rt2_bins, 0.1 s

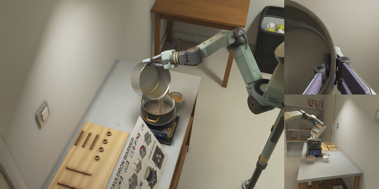R 782 236 414, 90 21 -39, 44 -39 81, 4. Base. Camera 147 1339 1506, 36 -59 -72, -86 -51 -1

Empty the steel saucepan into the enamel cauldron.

0 124 129 129 126 122 128 255 128 128 128
